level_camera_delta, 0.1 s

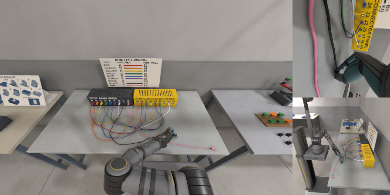R 213 749 358, 71 71 0, -1 0 100, 2, tips 13 27 104, 14 47 105, 6 37 56. Base. Camera 761, 0 70 72, 100 0 0

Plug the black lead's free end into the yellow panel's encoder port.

R500489506500500500498t501510497i501491497m500500498 B500500500
